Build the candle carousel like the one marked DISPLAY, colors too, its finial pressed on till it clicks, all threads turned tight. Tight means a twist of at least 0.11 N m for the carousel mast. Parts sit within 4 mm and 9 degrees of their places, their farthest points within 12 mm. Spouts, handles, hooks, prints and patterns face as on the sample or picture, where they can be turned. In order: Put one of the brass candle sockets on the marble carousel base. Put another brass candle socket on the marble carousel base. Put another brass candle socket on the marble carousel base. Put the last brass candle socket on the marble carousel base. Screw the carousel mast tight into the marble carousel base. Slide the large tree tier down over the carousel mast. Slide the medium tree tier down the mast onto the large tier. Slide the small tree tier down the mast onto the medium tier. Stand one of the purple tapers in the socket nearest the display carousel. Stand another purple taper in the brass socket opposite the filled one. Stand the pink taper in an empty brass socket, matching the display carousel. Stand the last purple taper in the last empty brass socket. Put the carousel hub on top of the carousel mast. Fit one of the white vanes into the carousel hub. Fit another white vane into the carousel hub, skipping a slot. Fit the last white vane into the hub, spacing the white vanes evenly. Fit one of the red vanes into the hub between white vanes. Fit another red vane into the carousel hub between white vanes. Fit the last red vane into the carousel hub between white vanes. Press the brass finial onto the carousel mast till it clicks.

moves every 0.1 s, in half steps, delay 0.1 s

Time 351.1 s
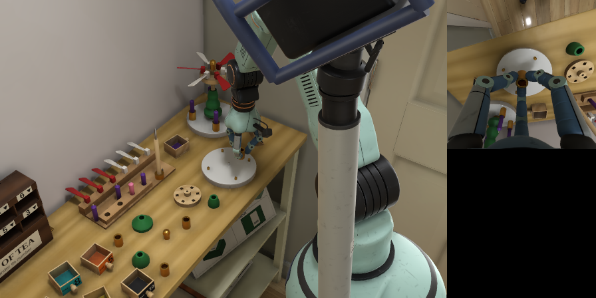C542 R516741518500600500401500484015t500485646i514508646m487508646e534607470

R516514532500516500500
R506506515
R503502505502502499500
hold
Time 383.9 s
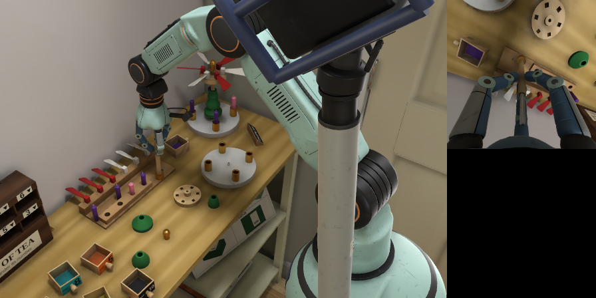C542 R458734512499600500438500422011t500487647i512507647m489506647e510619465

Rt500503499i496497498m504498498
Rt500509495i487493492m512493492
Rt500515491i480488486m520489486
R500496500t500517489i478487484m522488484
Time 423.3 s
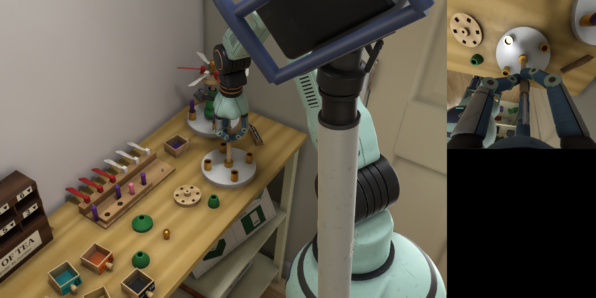C542 R508732520500600500577500564006t500492645i515497645m497509644e533605467

Rt500497500i503503500m496501500
Rt500493499i503506500m492501500
R498500501t500492501i503507501m490500502
Rt500493501i500510501
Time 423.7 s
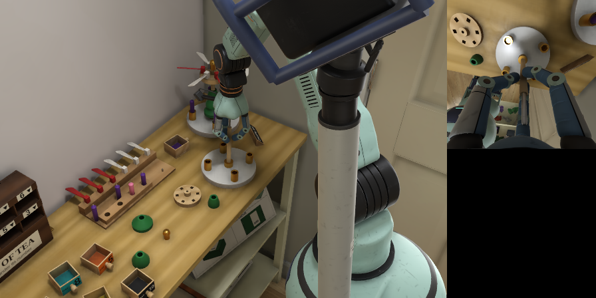C542 R508732520500600500577500564015t500486645i519501645m492510644e533605467

Ri497507501m495499501
Rt500499501m497499501
hold
hold
hold
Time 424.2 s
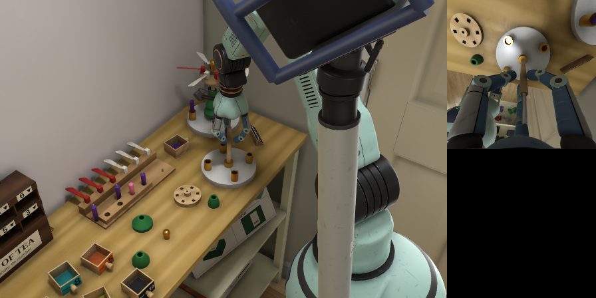C542 R507731520500600500577500564021t500482647i517509646m484509647e533605466

hold
R500484500
R494470497t500494500i504503500m495503500
R469470486500496500500t500482500i515509500m484509500
R443478473500492500500t500476500i521512500m479512500
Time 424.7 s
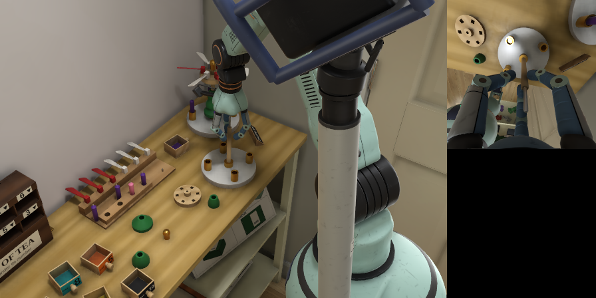C542 R506727520500600500577500564027t500478647i518510646m482511647e534604465

R422482464499490498500i517510500
R412484458500488500500
R410486455500488500500
R409488453498488501500
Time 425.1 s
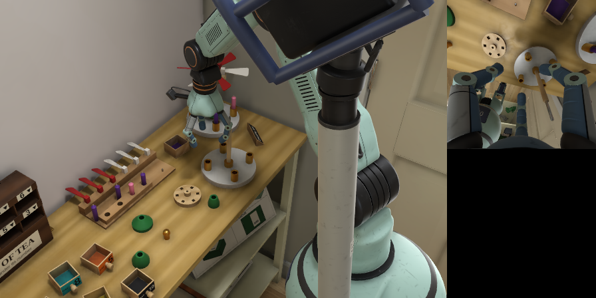C542 R489723511501600500571499571070t500457647i537521647m463521647e529603460

R413500448498488501500
R416512442500488500500
R426526434500488500500
R437538430499486503500
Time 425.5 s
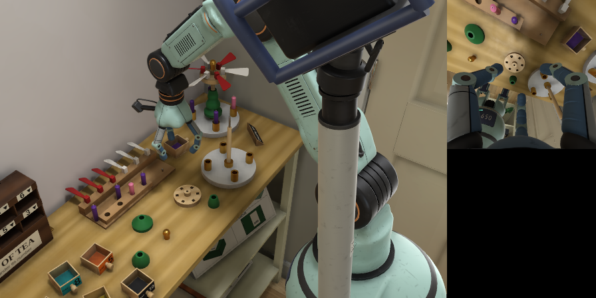C542 R470724499501600500564499577071t500456647i538522647m463522647e521605456

R448548428499486503500
R455554429498488501500
R457558428498488501500
R457558428500488500500
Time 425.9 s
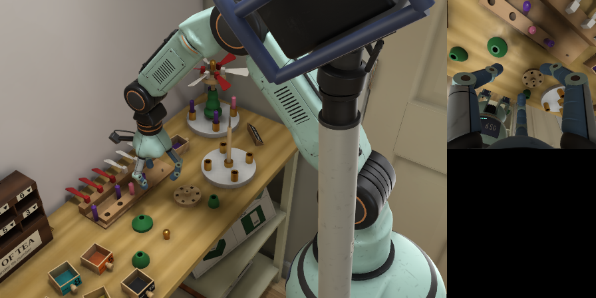C542 R458735483501600500556500583071t500456647i538522647m463522647e512610453

R460558429501488502500
R461554432499490503500
R471540450498492501500
R482526469500494500500
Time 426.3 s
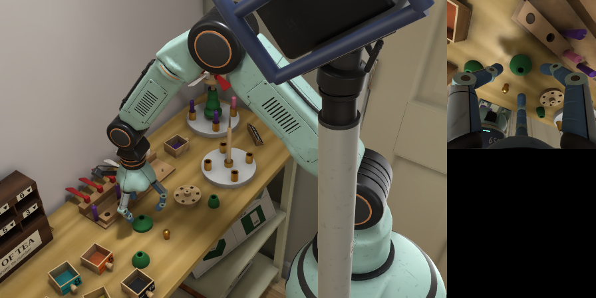C542 R449747468500600500549500587071t500456647i538522647m463522647e502617449

R491514484
hold
hold
hold
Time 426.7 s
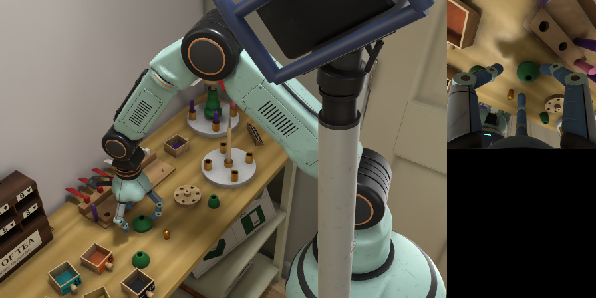C542 R448750465500600500547499588071t500456647i538522647m463522647e498619447

hold
R502514499
R502528499
R502536499
